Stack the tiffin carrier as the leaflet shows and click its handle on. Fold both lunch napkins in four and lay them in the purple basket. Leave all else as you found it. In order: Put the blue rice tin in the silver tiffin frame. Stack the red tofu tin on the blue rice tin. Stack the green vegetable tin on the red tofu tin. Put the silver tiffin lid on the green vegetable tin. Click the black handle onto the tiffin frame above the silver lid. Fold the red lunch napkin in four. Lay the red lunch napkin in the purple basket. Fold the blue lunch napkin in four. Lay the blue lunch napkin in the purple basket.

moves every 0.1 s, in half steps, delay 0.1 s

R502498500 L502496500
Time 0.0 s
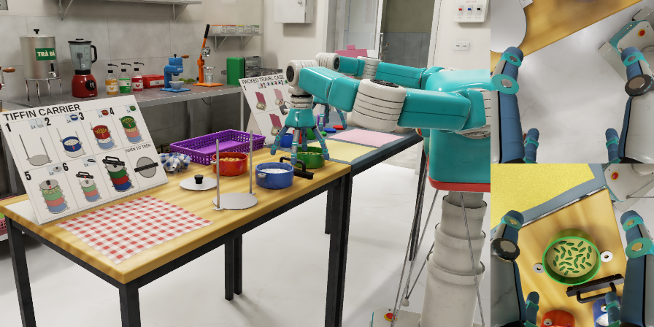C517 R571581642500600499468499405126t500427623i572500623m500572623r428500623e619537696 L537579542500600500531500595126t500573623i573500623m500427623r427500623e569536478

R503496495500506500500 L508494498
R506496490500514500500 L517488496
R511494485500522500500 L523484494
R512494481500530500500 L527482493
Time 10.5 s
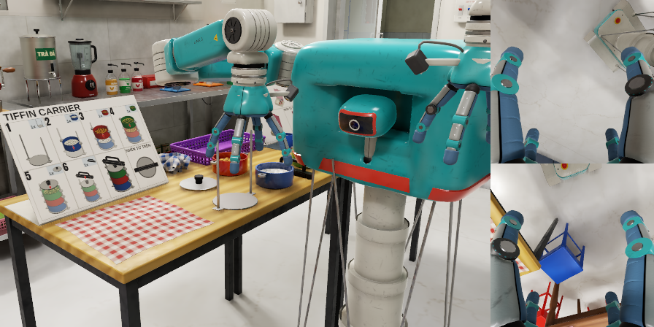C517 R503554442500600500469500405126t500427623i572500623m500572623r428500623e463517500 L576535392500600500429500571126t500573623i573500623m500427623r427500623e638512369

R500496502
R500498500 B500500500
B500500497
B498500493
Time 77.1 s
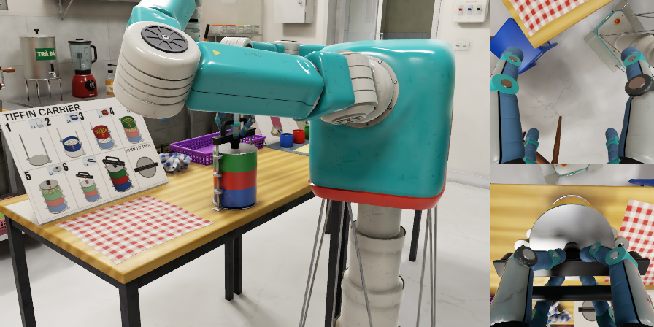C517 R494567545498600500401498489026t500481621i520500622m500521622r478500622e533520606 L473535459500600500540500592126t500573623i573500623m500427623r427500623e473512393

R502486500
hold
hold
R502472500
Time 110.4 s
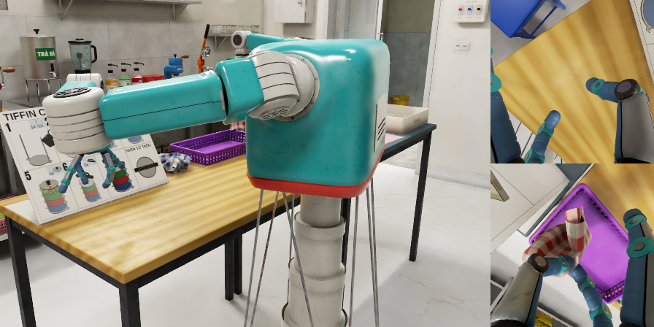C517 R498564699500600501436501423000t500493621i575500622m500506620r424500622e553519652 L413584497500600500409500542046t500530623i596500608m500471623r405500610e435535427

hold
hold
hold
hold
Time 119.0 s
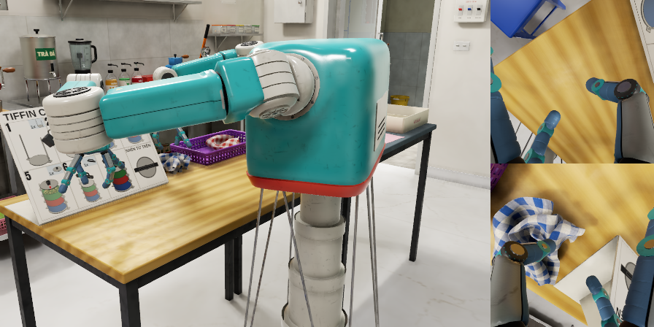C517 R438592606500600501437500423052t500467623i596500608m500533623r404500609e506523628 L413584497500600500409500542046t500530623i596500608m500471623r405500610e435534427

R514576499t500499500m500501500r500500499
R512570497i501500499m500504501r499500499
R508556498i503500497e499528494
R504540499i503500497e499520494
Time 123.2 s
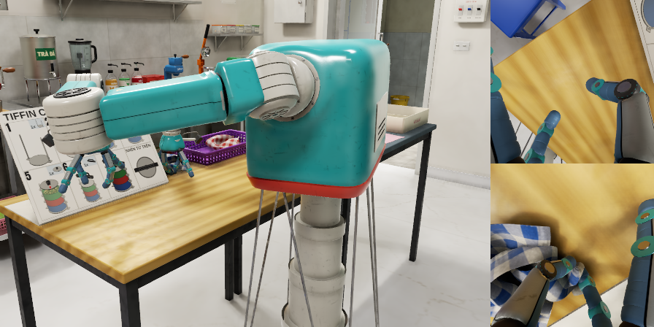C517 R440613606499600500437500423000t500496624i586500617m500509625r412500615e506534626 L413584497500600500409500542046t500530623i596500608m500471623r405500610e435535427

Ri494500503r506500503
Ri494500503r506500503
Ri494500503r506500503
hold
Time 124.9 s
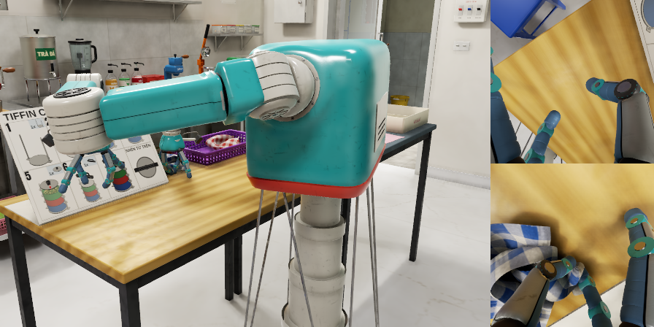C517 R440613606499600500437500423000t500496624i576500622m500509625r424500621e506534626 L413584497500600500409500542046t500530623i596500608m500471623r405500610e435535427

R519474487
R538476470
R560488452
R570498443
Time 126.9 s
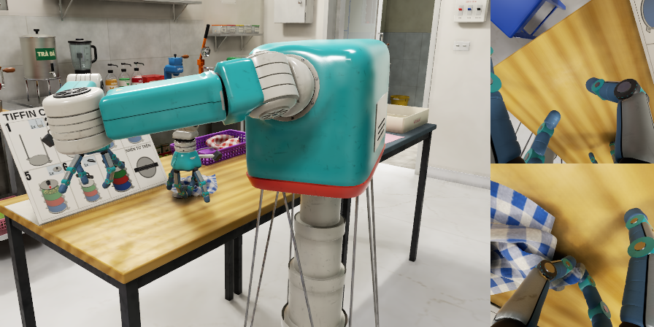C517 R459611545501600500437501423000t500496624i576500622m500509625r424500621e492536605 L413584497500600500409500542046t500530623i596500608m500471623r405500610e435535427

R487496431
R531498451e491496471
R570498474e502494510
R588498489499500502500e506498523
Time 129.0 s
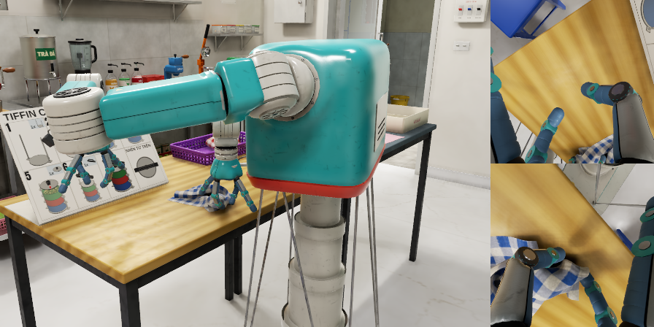C517 R489611528500600500437500423028t500478623i593500612m500520623r407500611e490539598 L413584497500600500409500542030t500522622i596500609m500478622r406500611e435535427

Lt500502502i501500499m500497502
Rr499500499 Lt500503502
Li503500497
hold
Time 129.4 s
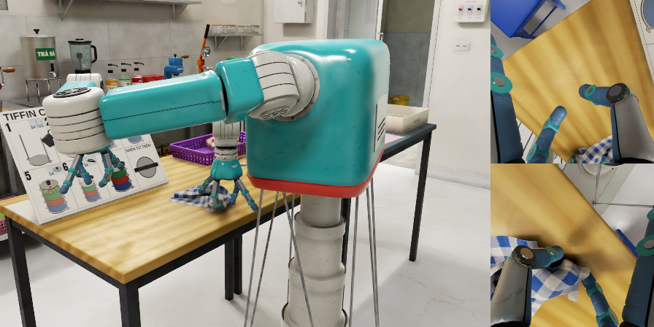C517 R489611528500600500437500423031t500478623i596500609m500522623r405500609e490539598 L413584497500600500409500542027t500520623i594500611m500480622r407500612e435535427

R502496500 L502498501500498500500r497500497
R502488500 L511500512500490500500
R500480502 L520504524500482500500r498500498
R499474506 L530508538500474500500
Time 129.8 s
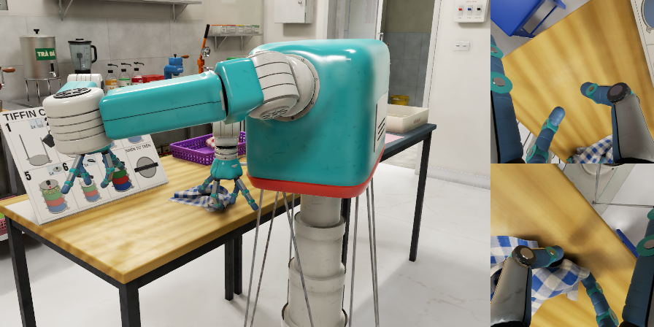C517 R489610528500600500437500423031t500478623i596500609m500522623r404500608e490538598 L414584498500600500408500539030t500522623i594500611m500478623r408500612e435535428

R496468509 L536510547500468500500r496500496
R492462516 L539512550500466500500
R492458525 L539512550500466500500
R488464534 L539512550500464500500
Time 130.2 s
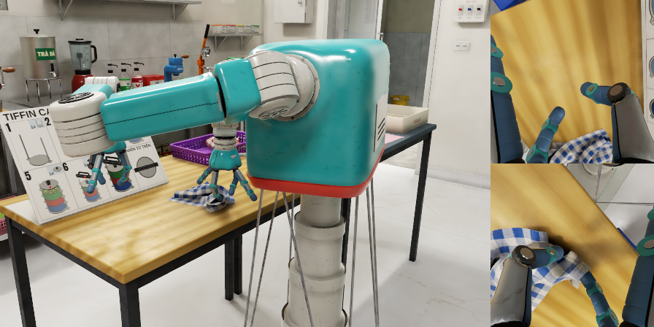C517 R488604530500600500437500423031t500478623i596500609m500522623r404500609e490534601 L421587507500600500401500517030t500522624i594500611m500478623r408500612e434538436

R482472544 L539512548500464500500
R479478550 L539512548500466500500
R480484552 L539510550500466500500
R480494554 L539510550500464500500
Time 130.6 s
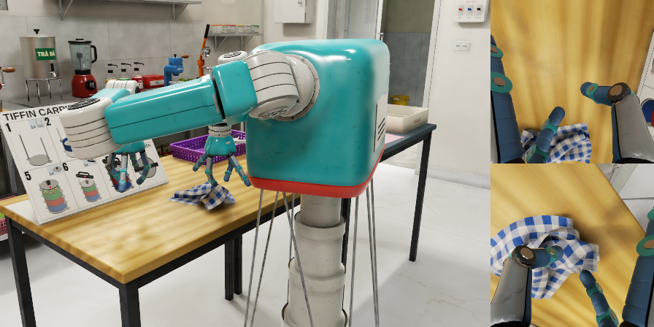C517 R484597539500600500437500423031t500478623i596500609m500522623r404500609e493529610 L429590518500600500400500491030t500522624i594500611m500478623r408500612e434542446

R479500557 L539512548500464500500
R477504557 L537512549500464500500
R477504557 L537510551502464500500
R478504559 L539510550502466500500
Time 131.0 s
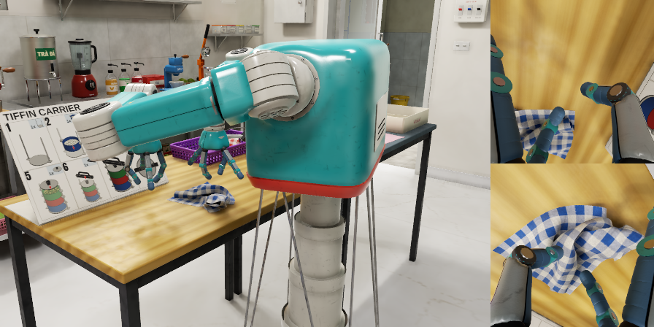C517 R478597552500600500437500423031t500478623i596500609m500522623r404500609e499527619 L437594529500600499407500465030t500522624i594500611m500478623r408500612e436546457

R477504557 L539512548500466500500
R477504557 L539512548500464500500
R479504555 L539512548500464500500
R481502548 L539512548500466500500
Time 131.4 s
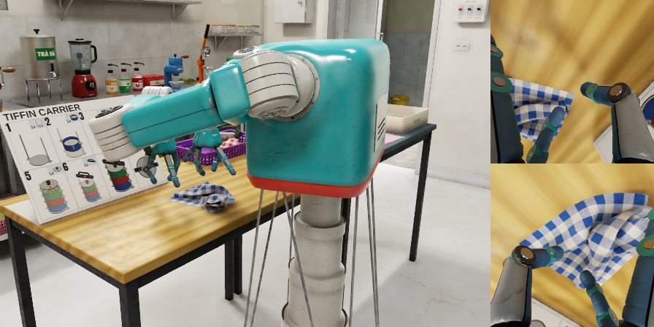C517 R473599564500600500437500423031t500478623i596500609m500522623r404500609e505527627 L445597540500600500419500441030t500522624i594500611m500478623r408500612e439549468

R483502541 L536510547500468500500
R486500534 L530508538500472500500
R490500527 L523506527502480500500
R496498516 L514502513502490500500
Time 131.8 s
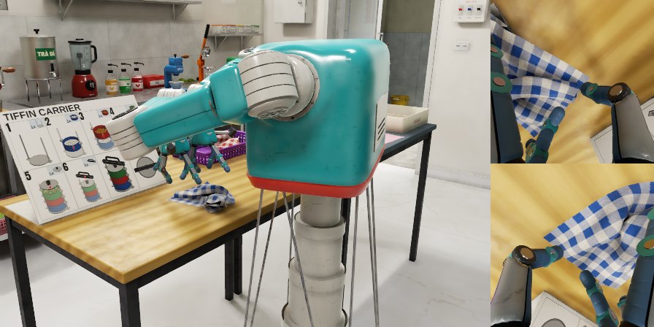C517 R469600574500600500437499423031t500478623i596500609m500522623r404500609e509526631 L452600550500600499436499423030t500522624i594500611m500478623r408500612e444552478

R499498504 L505498503
Re498492499
hold
hold
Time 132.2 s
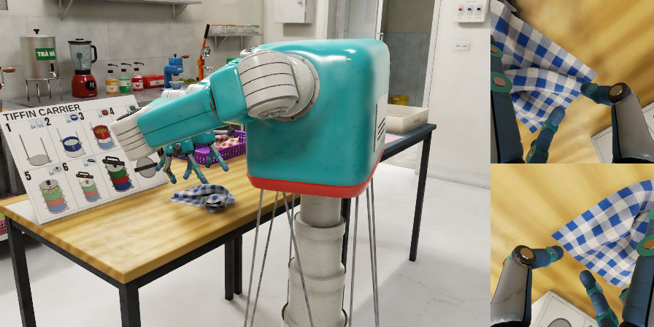C517 R468600576499600500437500423031t500478623i596500609m500522623r404500609e510526632 L454600552500600500439500421030t500522624i594500611m500478623r408500612e446552480

R500518500500504500500
R496540501500506500500
R496552499
R498550499500502500500
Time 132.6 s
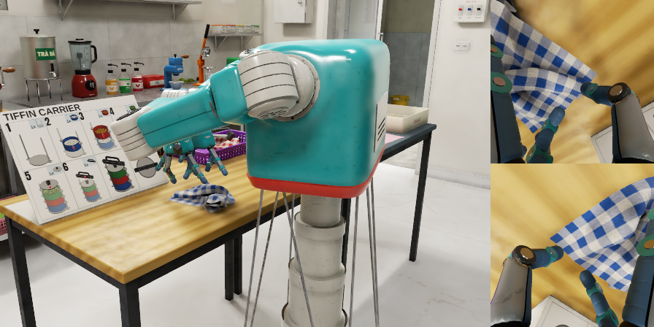C517 R467605576500600500435500424031t500478623i596500609m500522623r404500609e509528631 L454600552500600500439500421030t500522624i594500611m500478623r408500612e446552480

R500540500500502500500
R502528500
R502514500
hold
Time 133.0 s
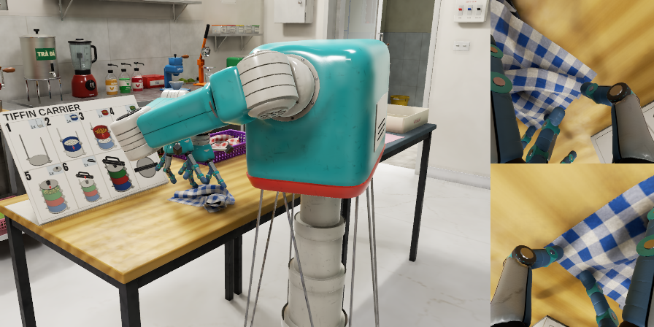C517 R467614576500600500434500425030t500478623i596500609m500521622r404500609e509534630 L454600552500600500439500421030t500522624i594500611m500478623r408500612e445552480

Rm500500501
Rt500505499i499500501m500493498r502500502
Rt500510496i496500503m500486494r505500504
R502502500t500513494i493500505m500483491r505500504
R502498500m500486493r505500504
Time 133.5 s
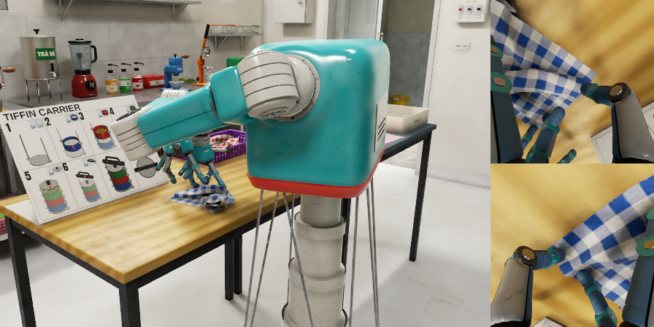C517 R467614576500600500434500425019t500483621i595500610m500515620r405500610e509534630 L454600552500600500439500421030t500522624i594500611m500478623r408500612e445552480

Rt500506498i495500504m500492497r505500504
Ri494500504r505500504
Rt500503500m500496499r506500504
Rt500505499i494500504m500495499r506500504
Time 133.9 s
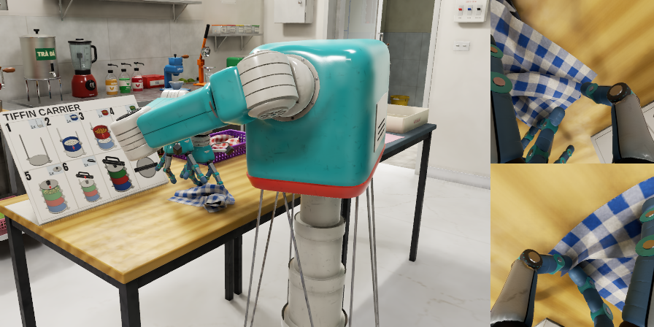C517 R467614576500600500434500425000t500490618i588500615m500504616r411500615e509534630 L454600552500600500439500421030t500522624i594500611m500478623r408500612e445552480

Rt500506498i494500503m500494498r506500504
Rt500508497i494500503m500493497r505500503
Rt500509496i494500503m500491496
Ri495500502
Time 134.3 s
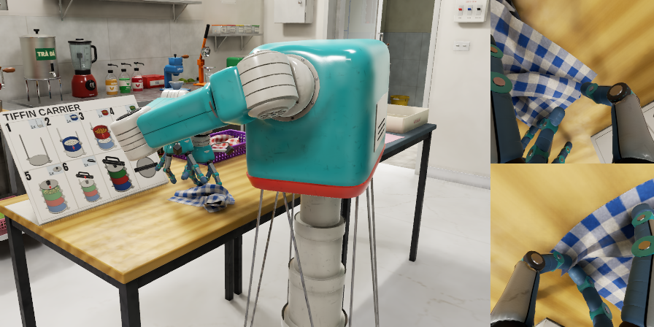C517 R467614576500600500434500425000t500491620i580500619m500504617r418500619e509534630 L454600552500600500439500421030t500522624i594500611m500478623r408500612e445552480

Ri496500502m500490495r502500501
Rt500509495
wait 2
Rr501500500
R502496500
R508486506r501500500
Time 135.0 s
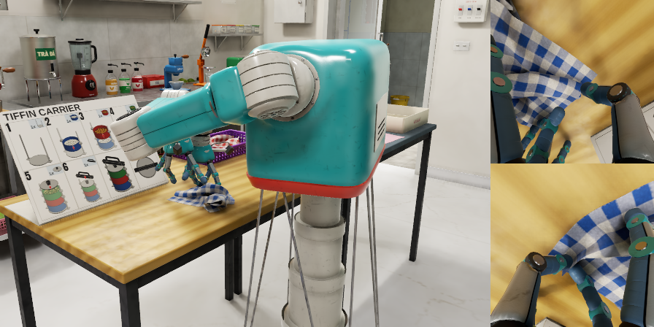C517 R467614576500600500434500425000t500491621i576500622m500504619r421500621e509534630 L454600552500600500439500421030t500522624i594500611m500478623r408500612e445552480

R515478517r503500501
R525482533
R533490543
R537496549m500489493
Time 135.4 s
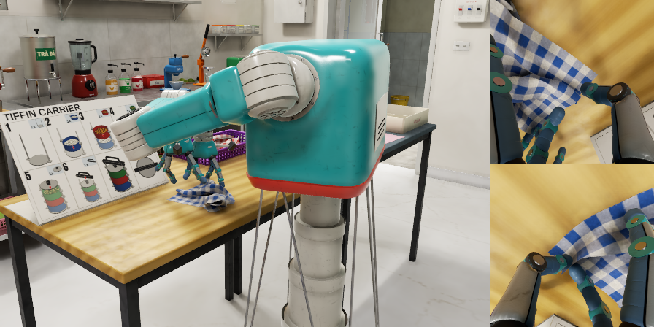C517 R470611580500600500434500425000t500491621i575500622m500504619r424500621e512532633 L454600552500600500439500421030t500522624i594500611m500478623r408500612e445552480

R537498549
R533498543
R527498535e530486519
R515498519
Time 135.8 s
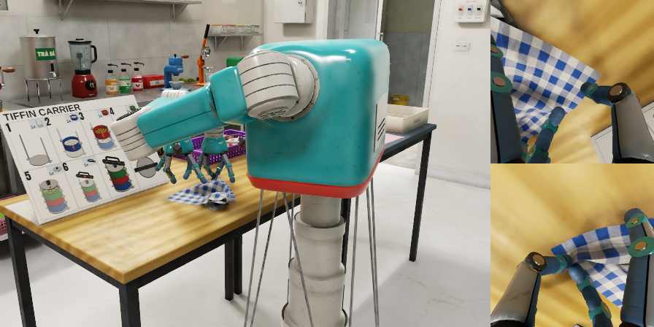C517 R477611591499600500434500425000t500491621i575500622m500504619r425500622e522530641 L454600552500600500439500421030t500522624i594500611m500478623r408500612e445552480

hold
hold
hold
hold
L493512514500494500500
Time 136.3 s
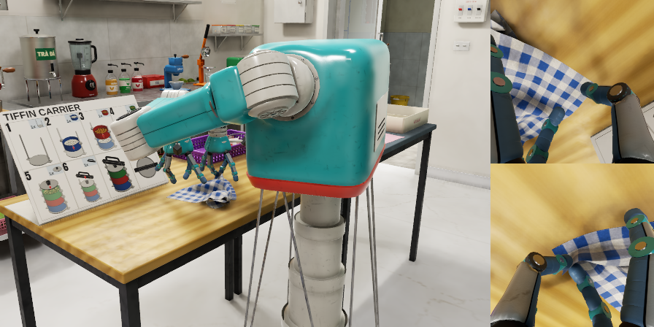C517 R479611593500600500434500425000t500491621i575500622m500504619r425500622e524528642 L454600552500600500439500421030t500522624i594500611m500478623r408500612e446552480

L486530528500486500500
L485544532500486500500
L488550526500488500500
L493544514
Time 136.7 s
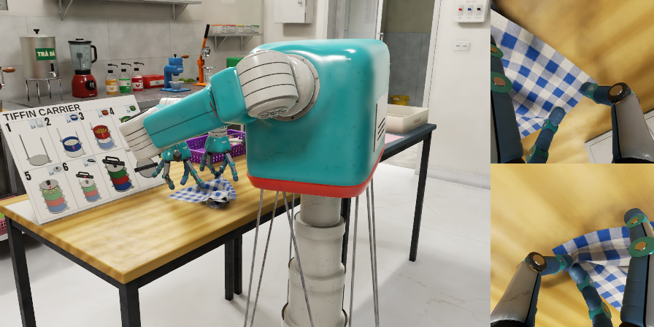C517 R479611593500600500434500425000t500491621i575500622m500504619r425500622e524528642 L451608557500600500446500416030t500522624i594500611m500478623r408500612e449553484

L499530504
L502514500
hold
hold
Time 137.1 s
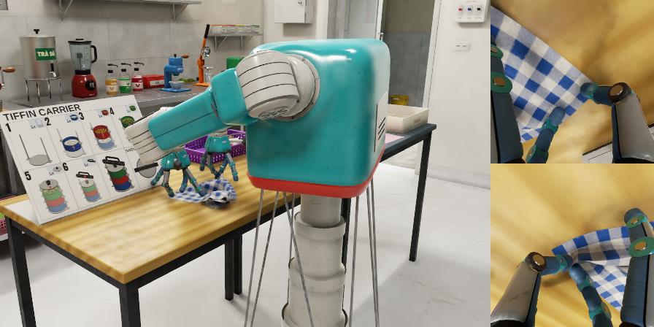C517 R479611593500600500434500425000t500491621i575500622m500504619r425500622e524528642 L450613559500600500448500415030t500521623i594500611m500478623r408500612e451556486

L502502500t500496500m500504500
Lm500505500
L502500500t500495500m500505500
L501500498t500496500m500505500
Lt500496500m500505500
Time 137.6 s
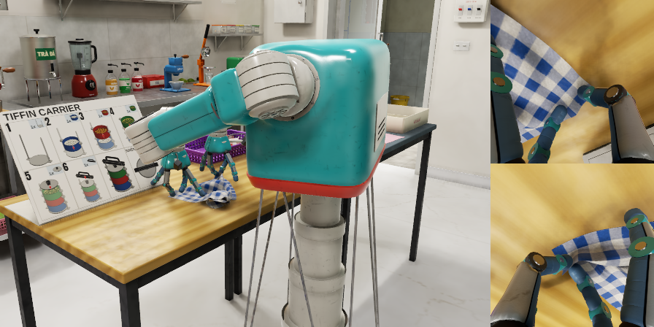C517 R479611593500600500434500425000t500491621i575500622m500504619r425500622e524528642 L450613559500600500447500415021t500517623i594500611m500483623r408500612e451556486

Lt500496500m500505500
Lt500496500m500505500
Lt500496500m500505500
Lt500496500m500505500
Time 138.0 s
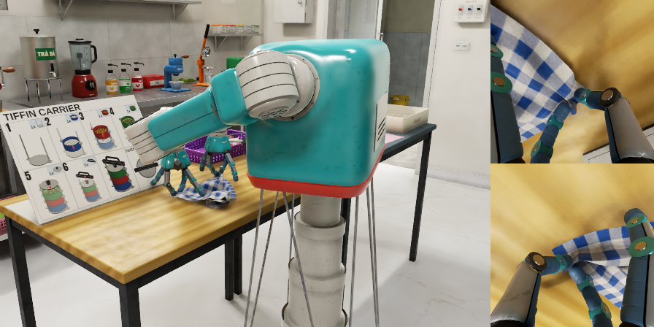C517 R479611593500600500434500425000t500491621i575500622m500504619r425500622e524528642 L450613559500600500448500415011t500512623i594500611m500488623r408500612e451556486

Lt500496500m500505500
Lt500496500m500506500
Lt500496500m500506499
Lt500495500m500501499
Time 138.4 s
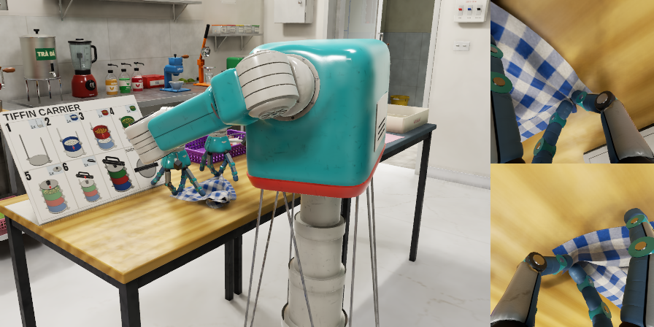C517 R479611593500600500434500425000t500491621i575500622m500504619r425500622e524528642 L450613559500600501447501415003t500508623i594500611m500492624r408500612e451556486

R502494500 L499498496t500495500
R502476500 L499478496t500495500m500500499
R502458500 L501452498t500494499
R502452500 L502440500t500497498i502500498m500506497
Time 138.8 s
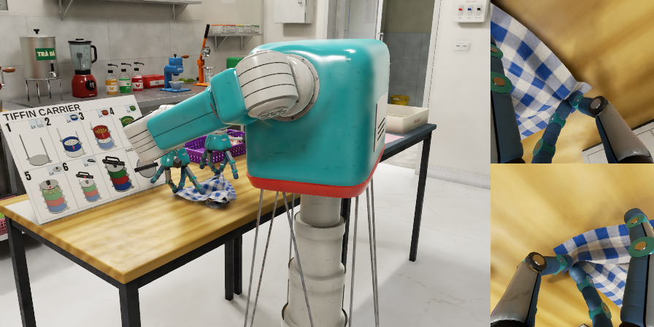C517 R479608593500600500434500425000t500491621i575500622m500504619r425500622e524527642 L450610559500600500448500415000t500503624i594500611m500490624r408500612e451555486

R501456498 L502446500t500492494i500500499m500515492r498500498
R500472500 L500468500t500487491i498500502m500523487r501500501
L500486500t500485491i496500503m500523486r503500503
Li495500503r504500503
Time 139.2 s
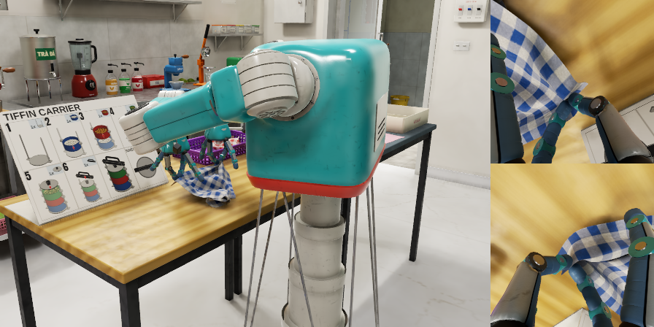C517 R479601593500600500434500425000t500491621i575500622m500504619r425500622e525522643 L450601559500600500448500415000t500503623i591500613m500491624r409500613e448551486

Lt500485490i495500503r504500503
Li494500504r504500503
R499494496 L500494498i494500503
R489474490 L489476490i494500503
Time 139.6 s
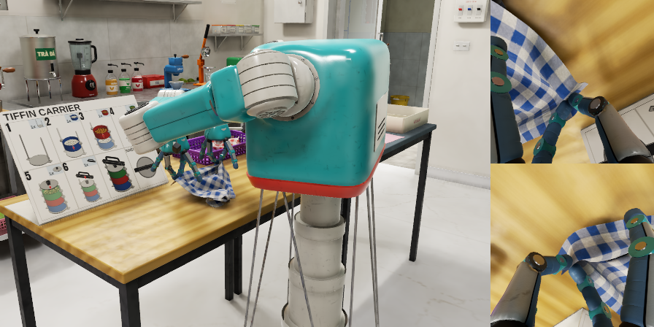C517 R479601593500600500434500425000t500491621i575500622m500504619r425500622e525522643 L450601559500600500448500415000t500503624i585500617m500491624r414500617e448550486

R477450483 L477452481500502500500i494500503
R465430476 L464432472500504500500i495500503
R458420471500498500500 L457420467500506500500i496500502
R455414468 L453414468500506500500i496500502
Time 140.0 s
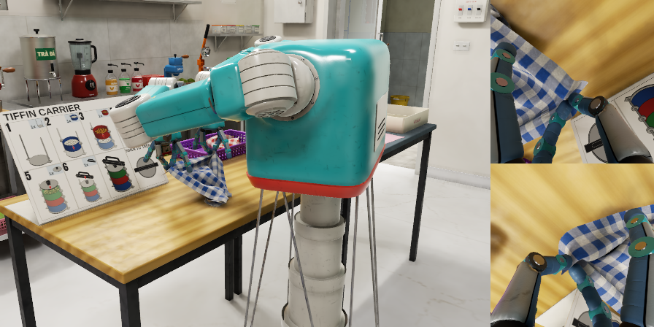C517 R473590589500600500434500425000t500491621i575500622m500504619r425500622e522518641 L444590554500600500446500416000t500503624i578500621m500491624r415500618e445546483

R457414467500498500500e463456468 L453414468498506500500
R457414467 L454414466498506500500e475442473
R457414467500498500500 L454414466500506500500e475428473
R455414470 L455414468500506500500e480420468
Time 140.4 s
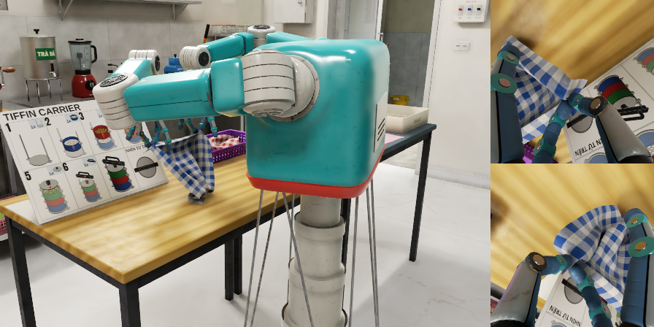C517 R463571582500600500435500424000t500491621i575500622m500504619r425500622e514509635 L434572547500600500442500419000t500503624i575500622m500491624r415500618e439535477

R455416470 L455416468500506500500e485418473
R457416469500498500500 L455416468500506500500e490422476
R460420471e484488475 L457420469498506500500e496426476
R467430475e476470461 L465432474499504502500e500442484
